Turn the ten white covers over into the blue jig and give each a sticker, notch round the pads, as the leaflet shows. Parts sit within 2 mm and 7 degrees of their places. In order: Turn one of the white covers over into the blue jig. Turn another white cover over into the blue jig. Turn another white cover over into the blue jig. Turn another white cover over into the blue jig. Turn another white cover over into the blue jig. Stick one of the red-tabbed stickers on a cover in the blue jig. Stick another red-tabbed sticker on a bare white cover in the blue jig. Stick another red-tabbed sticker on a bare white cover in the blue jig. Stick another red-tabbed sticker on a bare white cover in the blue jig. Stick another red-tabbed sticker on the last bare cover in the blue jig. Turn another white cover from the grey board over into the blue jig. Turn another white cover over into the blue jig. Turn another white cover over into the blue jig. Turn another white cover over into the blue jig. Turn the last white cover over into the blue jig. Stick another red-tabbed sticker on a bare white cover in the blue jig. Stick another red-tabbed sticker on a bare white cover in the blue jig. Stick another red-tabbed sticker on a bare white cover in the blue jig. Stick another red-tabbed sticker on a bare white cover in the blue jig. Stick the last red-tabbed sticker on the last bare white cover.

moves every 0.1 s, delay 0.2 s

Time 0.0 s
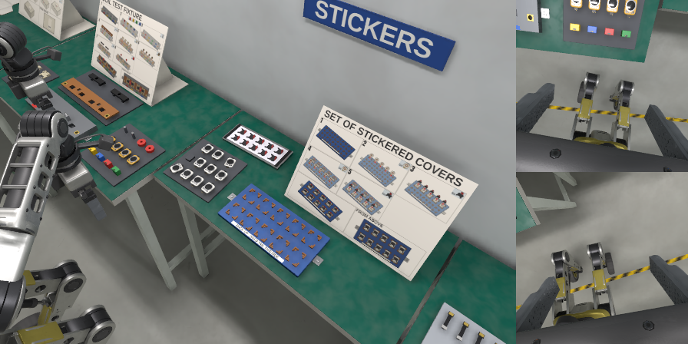C549 R406664374500600500568500426110e403629305 L362659439500600500568500426110e292621442

hold
R500498500 L500498500
R500493500e500493500 L500493500e500493500
R500486500e500485500 L500486500e500485500
R500481500e500480500 L500481500e500480500
R500476500e500479501 L500476500e501479499
R500474500e499478501 L500474500e501479499
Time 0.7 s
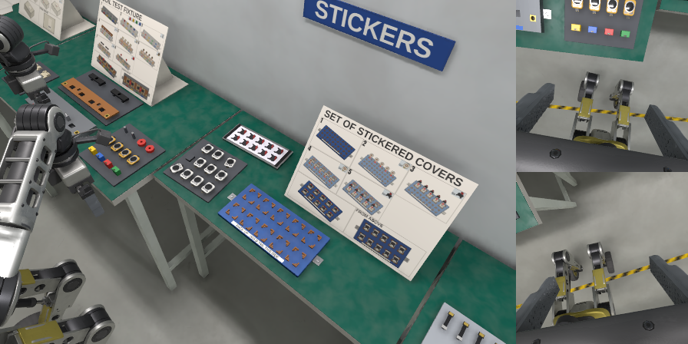C549 R406660374500600500568500426110e403626305 L362654439500600500568500426110e292617442

R500478500e500479501 L500477500e500479500
R500479500e500479500 L500479500e500479500
R500479500e500479500 L500480500e500479500
R500480500e500479500 L500480500e500480500
R500481500e500480500 L500481500e500480500
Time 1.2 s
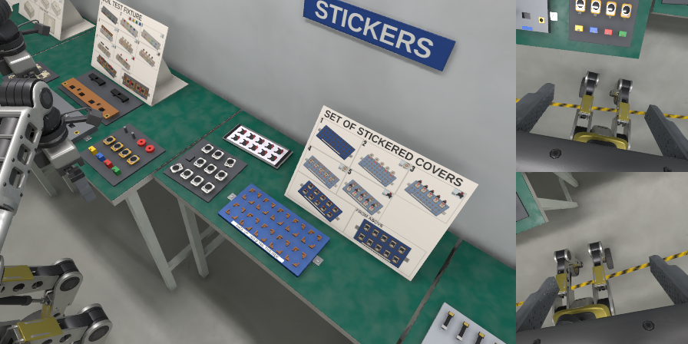C549 R406647374500600500568500426110e402614305 L362641439500600500568500426110e292606441

R500480500e500480500 L500480500e500480500
R500479500e500480500 L500480500e500480500
R500481500e500480500 L500481500e500480500
R500481500e500480500 L500481500e500480500
R500482500e501481499 L500482500e500480501
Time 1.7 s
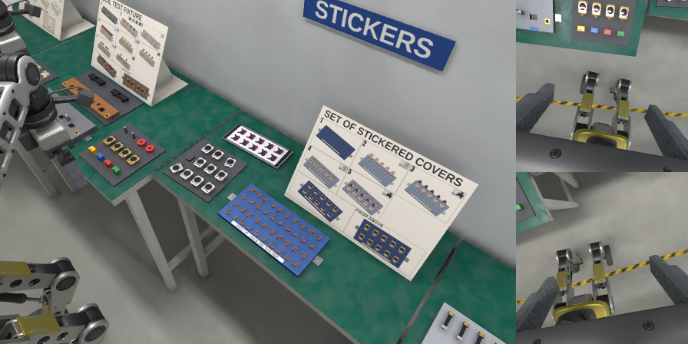C549 R406635374500600500568500426110e402603305 L362630439500600500568500426110e292594441

R500487500e502482498 L500487500e499481502
R500495500 L500494500
hold
hold
hold
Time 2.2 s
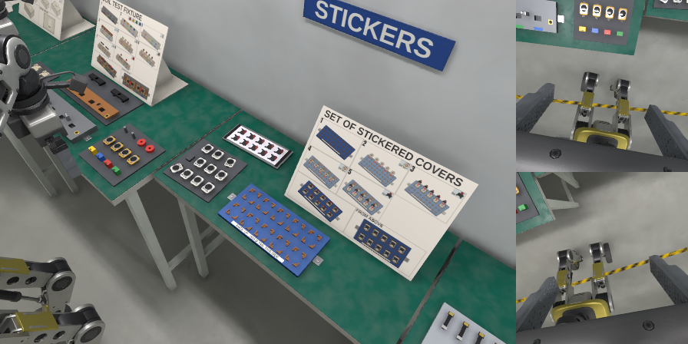C549 R406629374500600500568500426110e403594305 L362624438500600500568500426110e292585442

hold
R500499500
B500500496
B501500488
B502500478
B503500468
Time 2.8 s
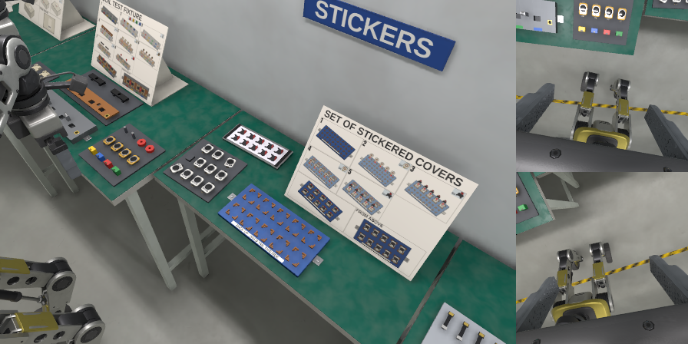C549 R406629373500600500567500426110e402594304 L362623438500600500567500426110e292585442

R501500499 L501500500 B503500459
L501500499 B504500451
R500500499 B505500444
B505500437
B505499431
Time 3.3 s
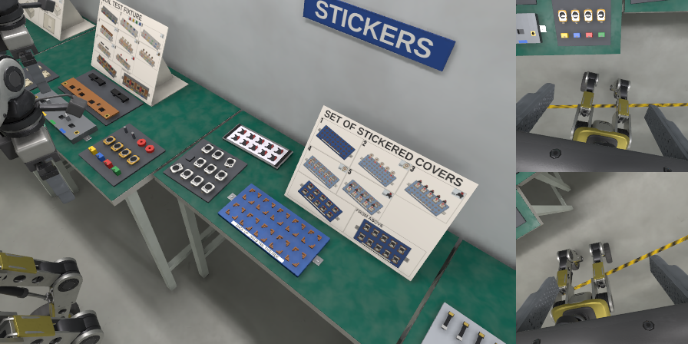C549 R409629359500600500555500416110e396594293 L376623430500600500555500417110e305585444

B506499427
R500500499 B507500424
B507500422
L500500500 B506499421
B506499422
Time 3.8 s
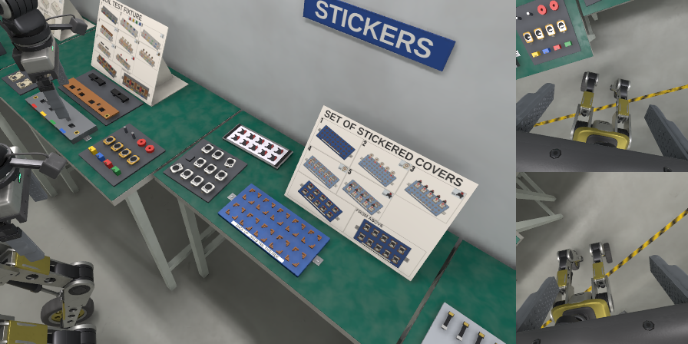C549 R410629332500600500530500405110e380594273 L397623410500600500530500405110e332585443

B506500424
B506500428
B505500432
B505499437
B505499444
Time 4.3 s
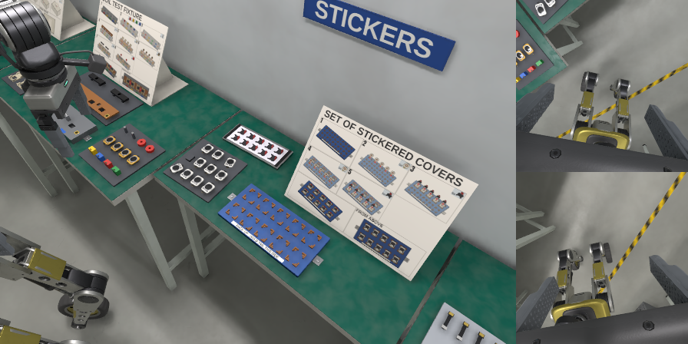C549 R402629306500600500501500400110e356594257 L412623383500600500501500400110e360585433

B504500452
L500500501 B503500460
B503500469
R500500501 L500500501 B502500478
R501500501 B501500488
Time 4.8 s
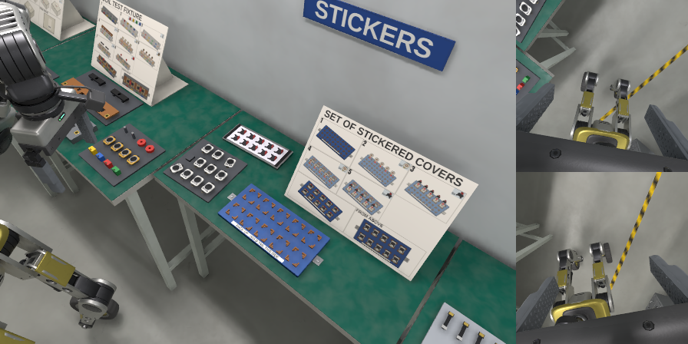C549 R393629290500600500482500402110e337594251 L418623364500600500482500402110e377585422

B502500496
B507500500
R501500500 B514500501
B523500500
B532500499
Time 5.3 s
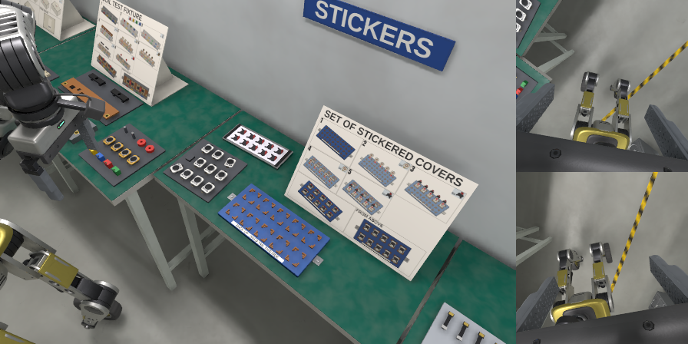C549 R393629287500600500479500402110e334594250 L420623360500600500479500402110e382585419

L501500500 B539500499
B545500500
B551500500
B556500499
B561500499
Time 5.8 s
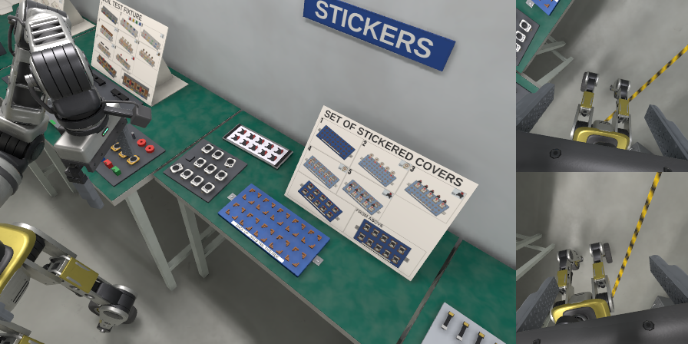C549 R413629283500600500479500402110e352594246 L440623356500600500479500402110e399585416

B564500500
B567500500
B569500499
B569500499
B568500500
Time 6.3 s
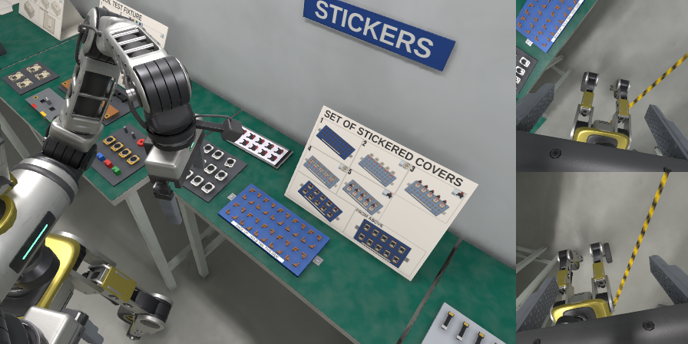C549 R447629275500600500479500402110e385594238 L475623348500600500479500402110e433585408

B567500500
B565500499
B562500499
B557500500
B552500500
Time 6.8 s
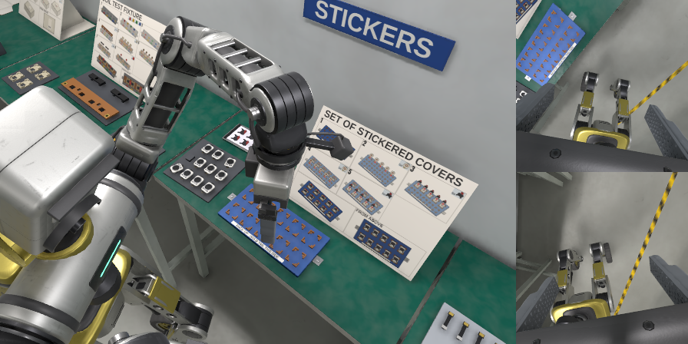C549 R484629267500600500478500402110e422594230 L511623340500600500479500402110e470585400

B546500500
B540500500
B533500500
B525500499
B517500499
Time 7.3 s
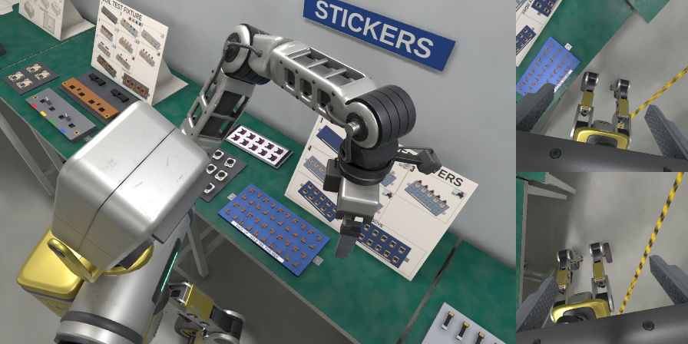C549 R509629261500600500478500402110e449594224 L537623334500600500479500402110e497585394

B509500500
B502500502
B500500508
B501500517
B502500527
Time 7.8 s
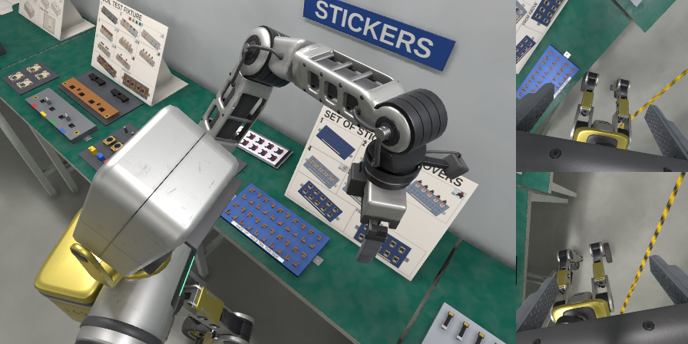C549 R516629260500600500479500402110e457594222 L543623333500600500479500402110e505585392

L501501501 B503500535
R500500501 L500500501 B504500543
B504500550
R501500501 L501500501 B504500557
B505500563
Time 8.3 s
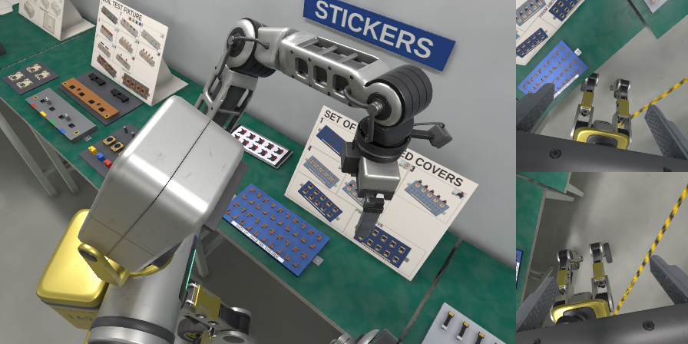C549 R525629270500600500492500400110e470594225 L543623346500600500492500400110e499585399

B505500568
B505501572
B505501576
R500500501 B506500578
B506500579
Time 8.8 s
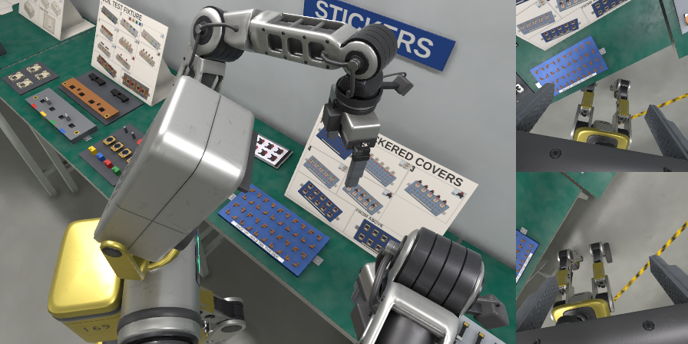C549 R540629293500600500517500402110e497594235 L538623371500600500517500402110e482585411

B506501580
L499500500 B505501579
B505500577
B505500574
B505500571
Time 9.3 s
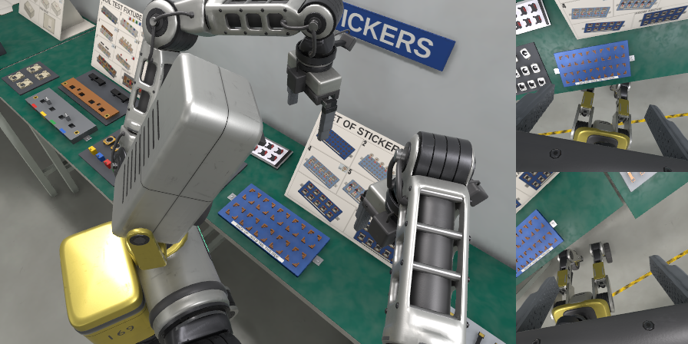C549 R550629325500600500546500411110e527594256 L523624398500600500546500411110e459585419

B505500566
B505500560
R500500499 B504500554
B503501547
B503501539
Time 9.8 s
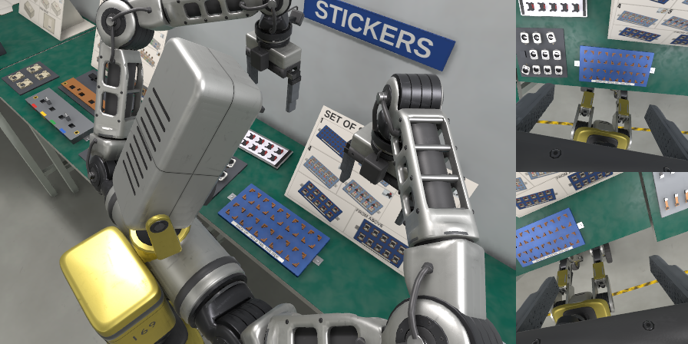C549 R550629352500600500567500426110e546594280 L506623416500600500567500426110e437585420

L500500500 B502500531
R501500499 B502499522
L501500499 B501500513
L501500499
hold
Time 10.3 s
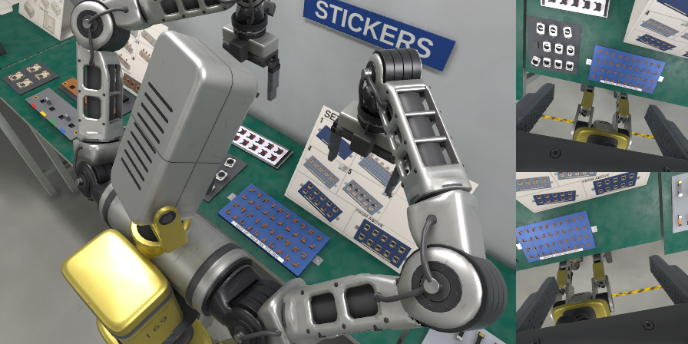C549 R548629365500600500576500435110e553594295 L496623423500600500576500435110e426585418

hold
L501500500
hold
hold
hold
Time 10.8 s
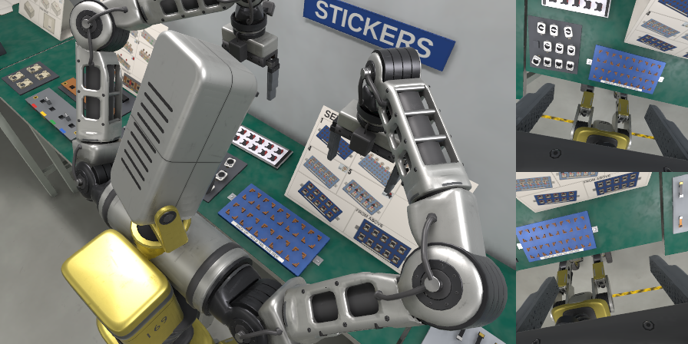C549 R548629365500600500576500435110e553594296 L496623423500600500576500435110e426585418

R499501500502501503460e507507499 L498506500500500500460
R498502501504503507460 L495512501500500500460
R497504502505505511460 L493517502500500500460
R494507504506506513468 L491521502500500500461e488508512
R491510505507506515500 L489525503e487512517
R489513506507506516500 L488528503e486511515
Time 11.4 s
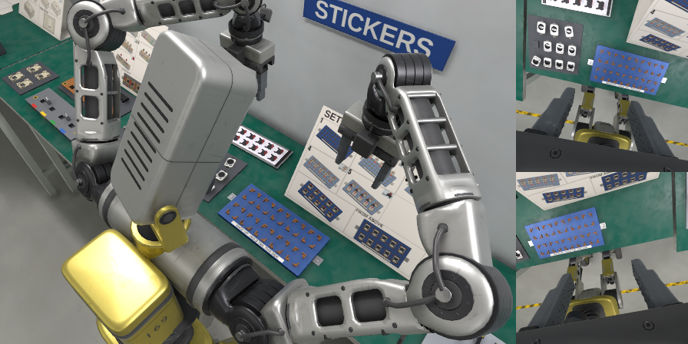C549 R547630365490599505573511432058e556598294 L494628424500600500576500435065e423586420

R488515508507507517500 L488530503500501500500e485509512
R486516508506507517500 L487532503e486513515
R485517509506506517500 L487532503e487517518
R484518510506506517500 L487532503
R483519510505506517500 L488532503
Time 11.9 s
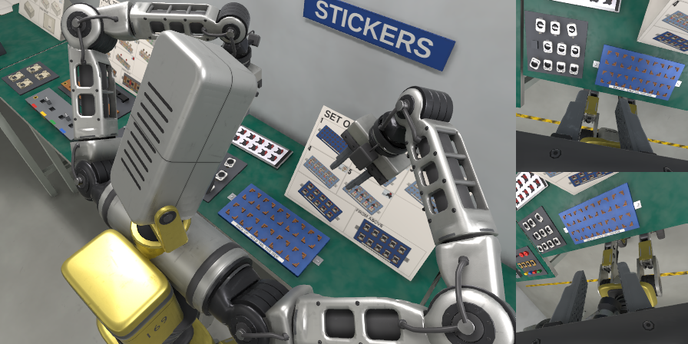C549 R540637369463590520556540427038e562607289 L487644425500600500576500435035e415593428

R483519510505505517500 L487532503
R482520511505505518500 L487532503
R482520511504505518500 L487532503e490510507
R482520511504504518500 L488532503e491509506
R482521511504504518500 L488531503e491516510
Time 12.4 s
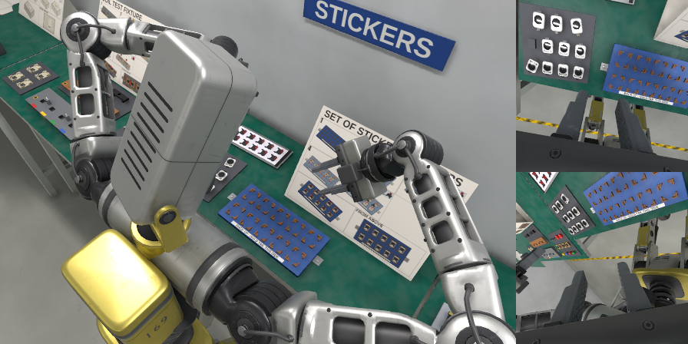C549 R531648375438571534531561427038e568619285 L480662427500600500576500435035e409601435

R481521511504504518500 L488532503e491522514
R481520511503503518500 L488532503e492521512
R481520511503503518500 L488532503500501500500e492523512
R481520512503503518500 L488532503e491525511
R481519512503502518500 L489533503e492527511
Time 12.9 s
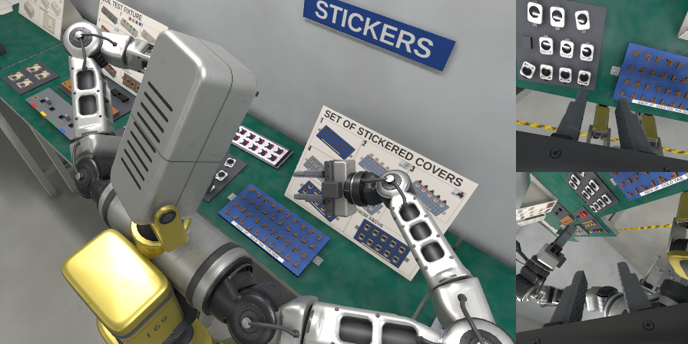C549 R520659381421544543502572430038e572629286 L473680429500600500576500435035e404610441

R482518512503502519500 L489533503e492525509
R483517511503501519500 L490532503e493522507
R483516511503501518500e505538518 L490532502e493524507
R483515511502501518500e502545516 L491531502e492525507
R484514510502500519500e498547515 L492528502e494524505
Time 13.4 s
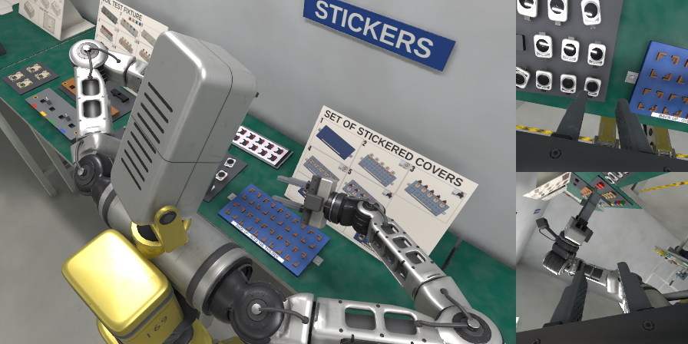C549 R510669387413511547474571435038e576643295 L467698430500600500575500434035e400623446

R487511509502499518500e495543514 L494524501e496518503
R489508508502499515500e493538512 L496520501
R492504506502500512500e493529508 L497516501
R494502503501500509500e494520505 L498512500
R497501502501500505500 L499507500
